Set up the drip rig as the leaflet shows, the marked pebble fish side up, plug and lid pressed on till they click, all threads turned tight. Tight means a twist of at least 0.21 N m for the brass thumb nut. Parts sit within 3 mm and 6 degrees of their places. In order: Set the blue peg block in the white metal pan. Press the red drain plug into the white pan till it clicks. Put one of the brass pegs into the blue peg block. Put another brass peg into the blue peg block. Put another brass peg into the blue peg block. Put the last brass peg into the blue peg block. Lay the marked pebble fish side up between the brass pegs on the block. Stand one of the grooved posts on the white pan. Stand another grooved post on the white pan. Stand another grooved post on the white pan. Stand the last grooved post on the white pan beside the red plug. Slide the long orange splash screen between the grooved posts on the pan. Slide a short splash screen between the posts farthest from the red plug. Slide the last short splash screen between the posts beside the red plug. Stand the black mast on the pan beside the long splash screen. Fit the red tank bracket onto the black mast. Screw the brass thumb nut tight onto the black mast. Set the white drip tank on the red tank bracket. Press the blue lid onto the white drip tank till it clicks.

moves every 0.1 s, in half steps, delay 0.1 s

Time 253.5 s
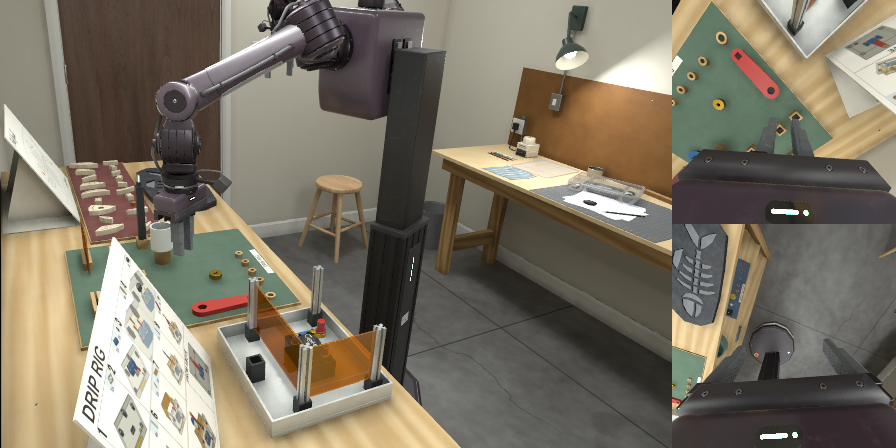C523 R457569738500600500555500583110e531485744 L435624494501600500468500405020e493515520

L514498487500496500500 B500498492
L511498491 B500499494
L510498493 B500499495
L508500494
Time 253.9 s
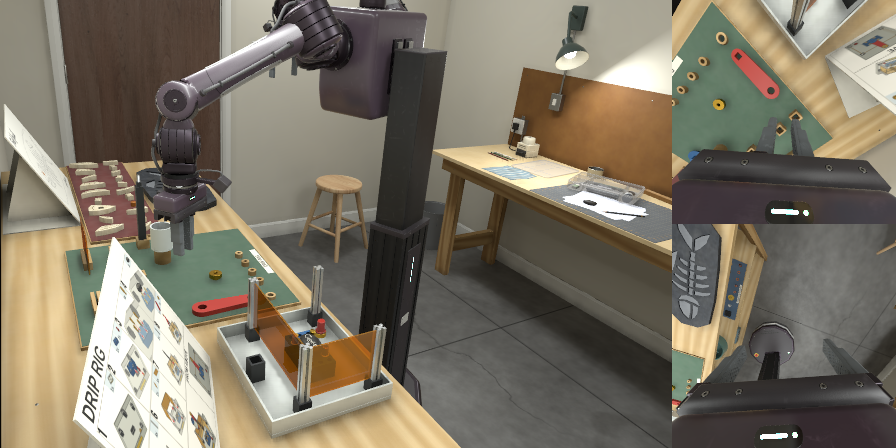C523 R460569741500600500557500582110e534485744 L435624494501600500468500405020e492515521

L506500498498498501500 B500500499
hold
L503498501
hold
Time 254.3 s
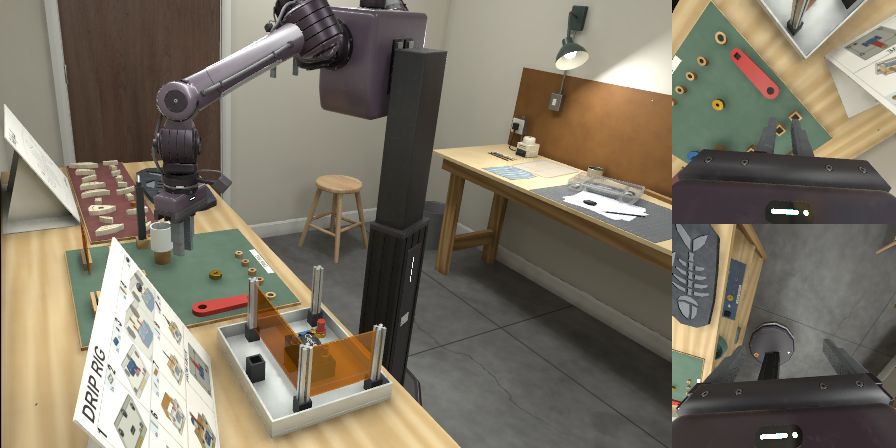C523 R460569741500600500558500582110e534485744 L435624493500600499468500405020e493515521

hold
hold
L494486507
L481474517500502500500
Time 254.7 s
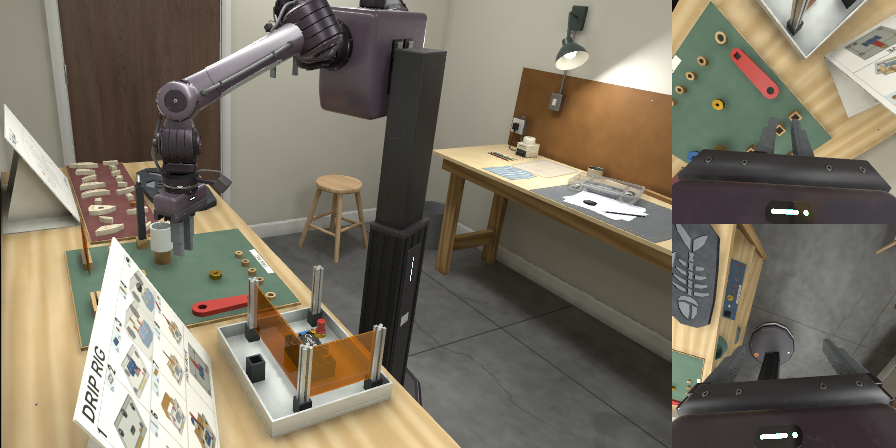C523 R460569741500600500557500582110e534485744 L434623494500600499468500405020e493515521

L458480533500508500500
L437492546500514500500
L424504556500522500500
L419510560500528500500
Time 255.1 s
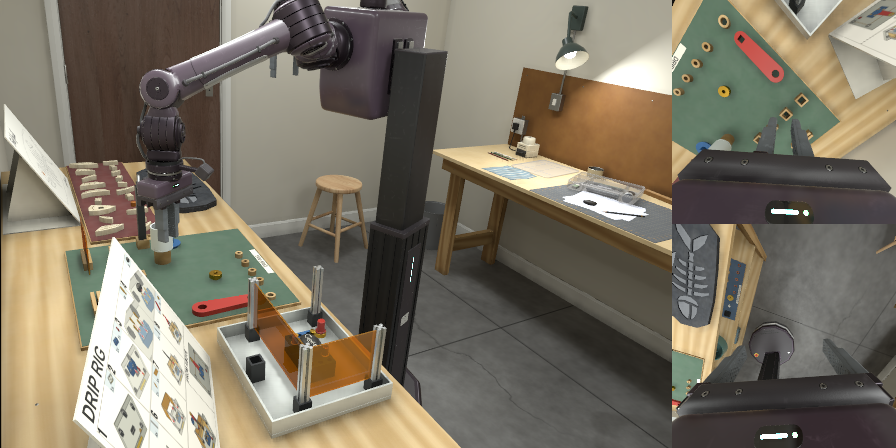C523 R460569741500600500557500582110e534485744 L421621503501600499458500409020e484515521

L415510562501528502500
L417510561501528502500
L419510560500530500500e428528515
L420510562500530500500
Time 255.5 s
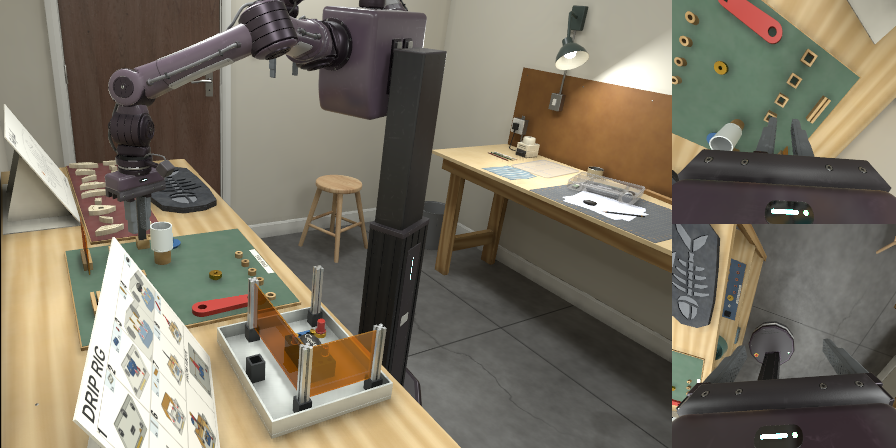C523 R460569741500600500558500582110e535485744 L402624516501600500439500421020e468520524

L416510564501528502500
L417510561499528503500
L417510561498530501500
L417510561500530500500
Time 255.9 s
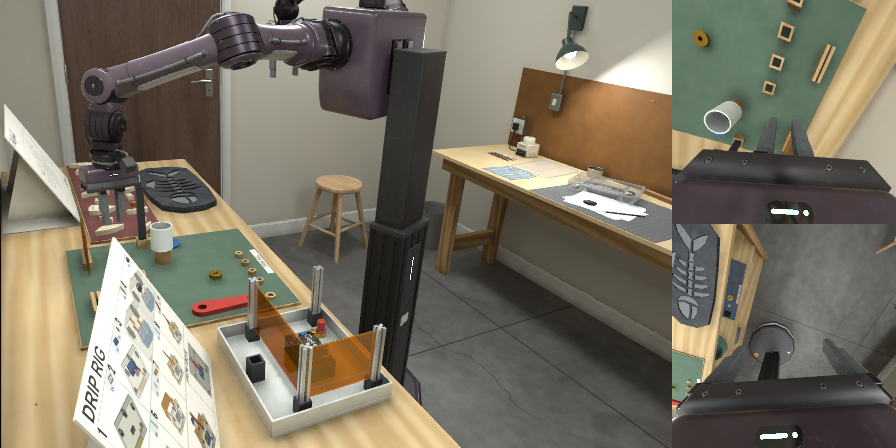C523 R460569741500600500557500582110e535485744 L383626530500600500423500436020e451527531

L419510560501528502500
L425512558501524502500
L436516549500516500500
L453520537500508500500
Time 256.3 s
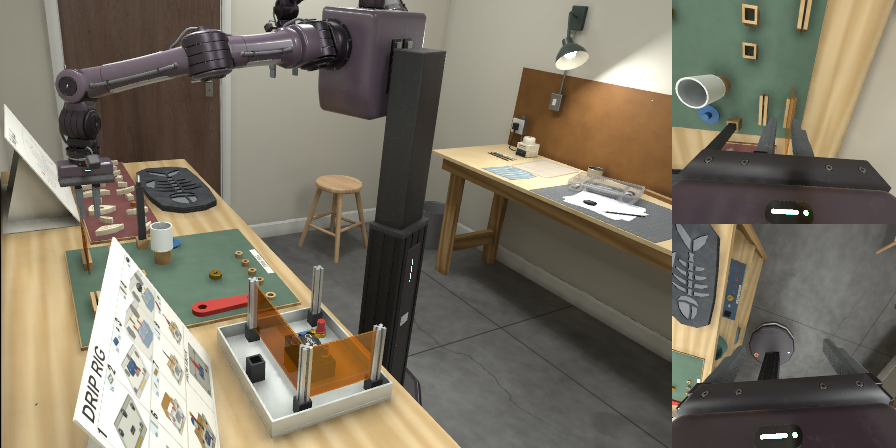C523 R460569741500600500557500582110e535485744 L366630542500600501413500451020e436536544

L474520522
L492518508
hold
hold
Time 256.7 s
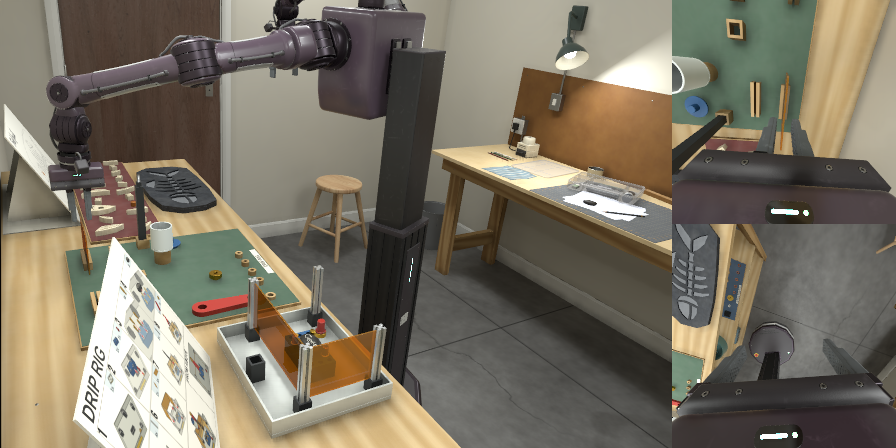C523 R460569741500600500557500582110e535485744 L361634545500600501412500452020e431539550

L504498500
hold
hold
hold
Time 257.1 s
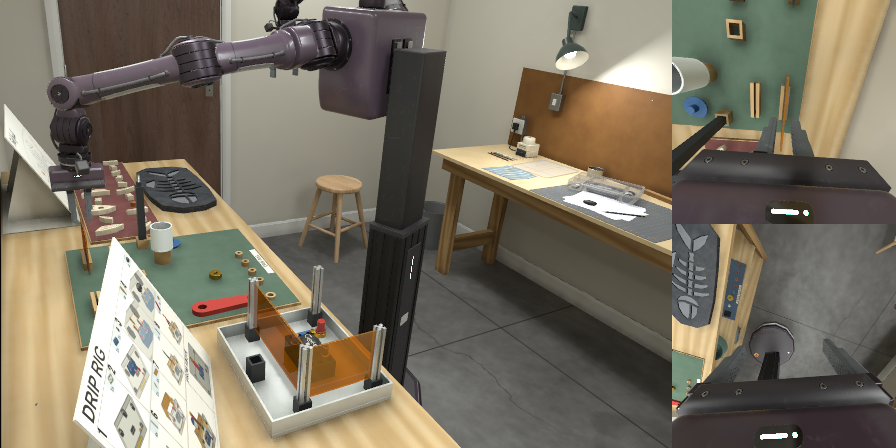C523 R460569741500600500558500582110e535485744 L361634545500600500412500452020e431539550

hold
L505496502
hold
hold
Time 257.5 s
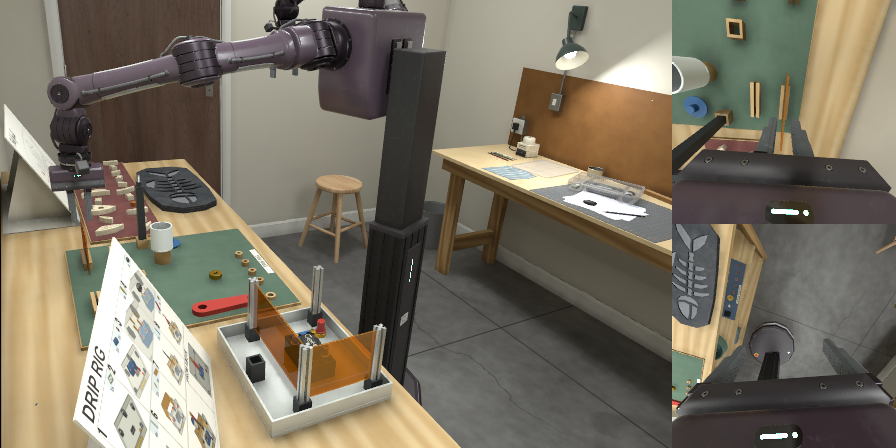C523 R460569741500600500557500582110e535485744 L362634545500600500412500452020e431539549

hold
hold
hold
L504496500
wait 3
L504518500
L504540500
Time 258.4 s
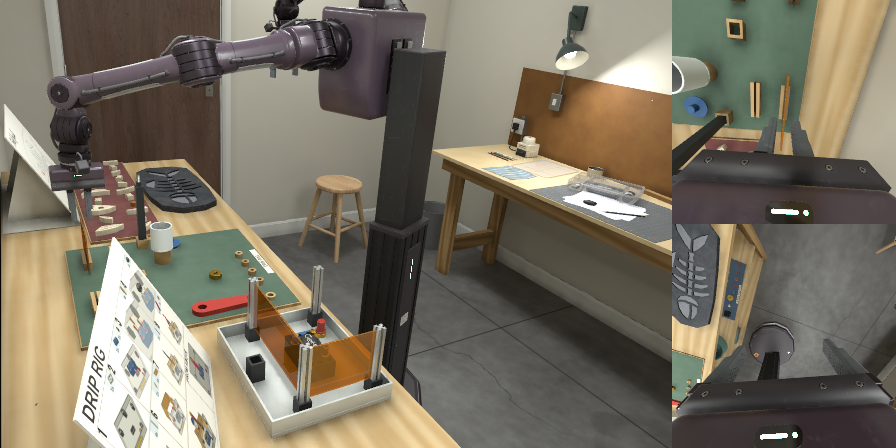C523 R460569741500600500557500582110e535485744 L361635545500600501412500452020e431539550

L505556502
L505560502
L504546500e485524532
L504528500
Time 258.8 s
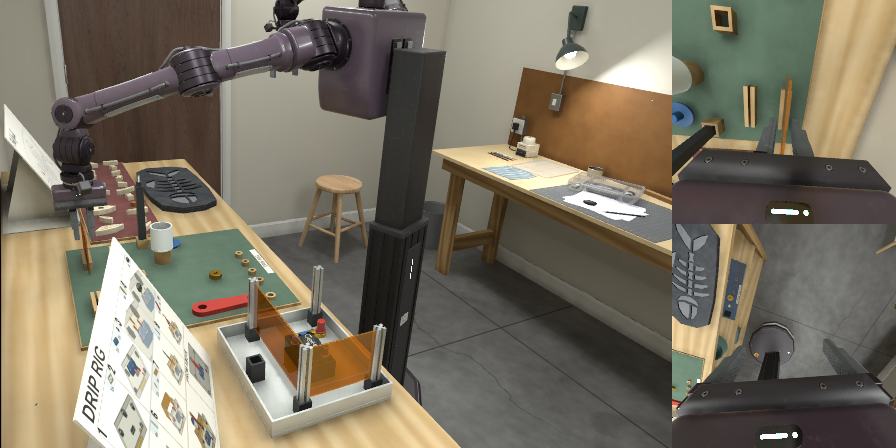C523 R460569741500600500557500582110e535485744 L362648545500600500412501452020e429545555

L504510500
hold
L504496500
L503496503498500501480
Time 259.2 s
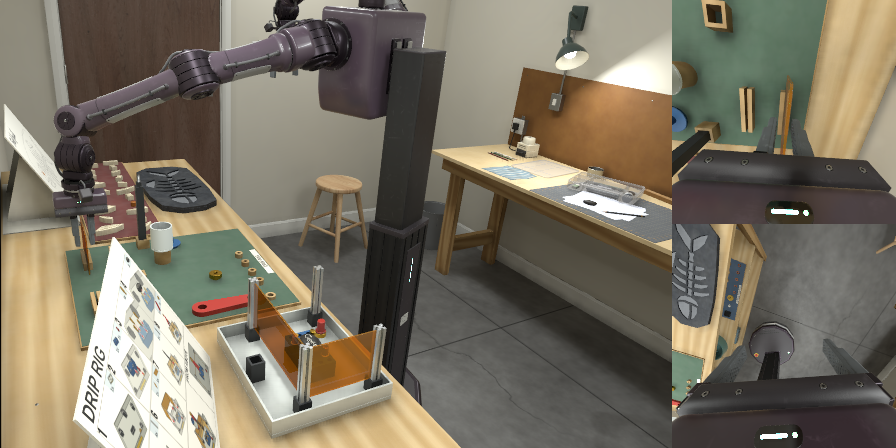C523 R460569741500600500557500582110e535485744 L362649545500600500412500452020e428546556

hold
hold
hold
L506498500
hold
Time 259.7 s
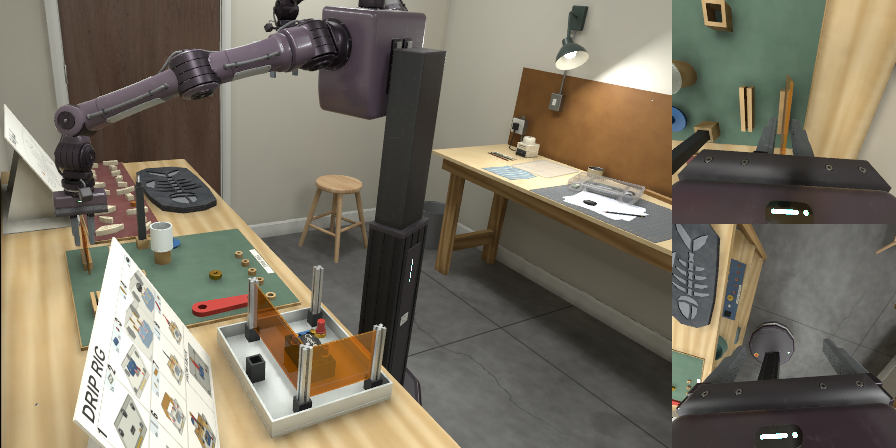C523 R460569741500600500557500582110e535485744 L361649545500600500412500452020e428546556

hold
hold
hold
hold
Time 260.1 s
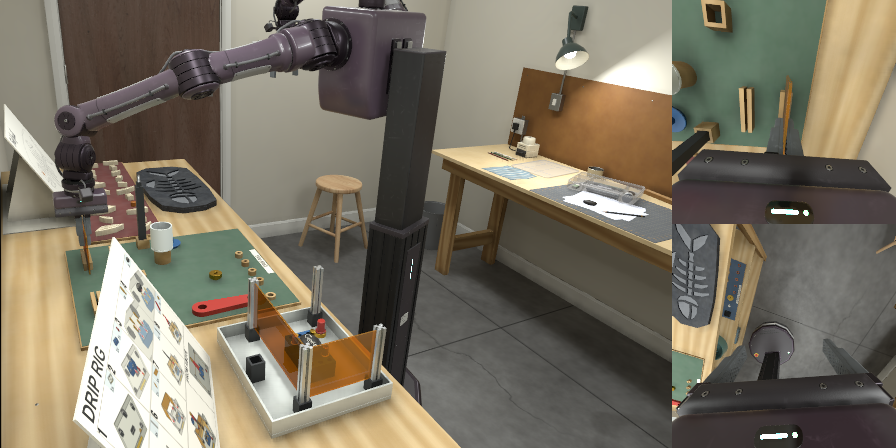C523 R460569741500600500557500582110e535485744 L362650545500600500412500452002e428546556

L505478502
L507460501
L516450497
L528448490500498500500
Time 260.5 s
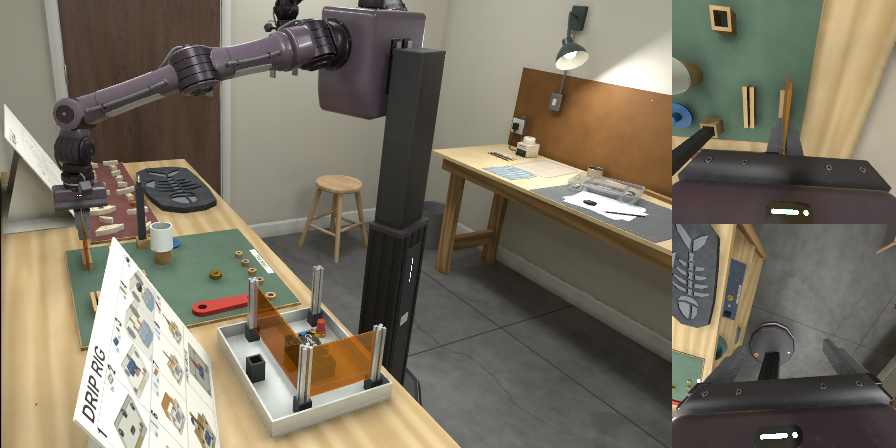C523 R460569741500600500557500582110e535485744 L362643545500600499412499452002e431541551

L553454477502492499500
L577462467502484499500
L590470460500474500500
L591474459500468500500
